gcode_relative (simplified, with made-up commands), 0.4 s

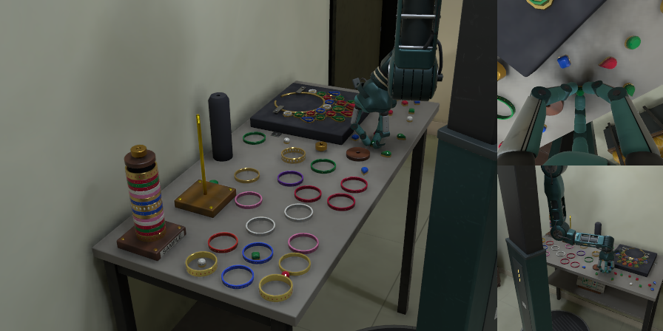R 304 -165 15, 0 0 -100, -73 -68 0, 12, tips 0 -13 152, 12 7 152, -13 8 152. Base. Camera -603 914 739, 69 -53 -49, -62 -78 -5

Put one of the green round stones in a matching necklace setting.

G91 G1 X0.1 Y-0.1 Z7.1 A0.0 B0.0 C0.0 S0.0
M100 (index) -0.8 -0.5 -0.9
